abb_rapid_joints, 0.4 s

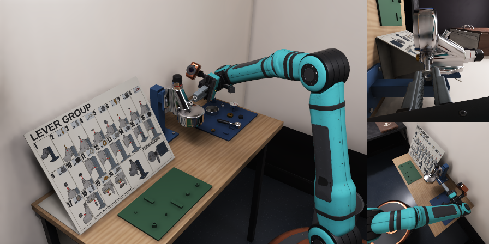R joints 4 14 105 78 111 -45, 674 166 170, -35 94 0, -21 -8 98, 16. Base. Camera -399 919 906, 70 -45 -55, -55 -84 -1
MoveAbsJ [3.6,14.3,105.4,77.6,110.7,-44.9], vmax, fine, tool0;
g_MoveTo 15.6;
Set_base [0.0,0.0,0.0];

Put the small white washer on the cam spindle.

MoveAbsJ [2.8,13.9,105.9,78.0,109.9,-44.9], vmax, fine, tool0;
g_MoveTo 0.0;
Set_base [-0.1,0.0,0.0];
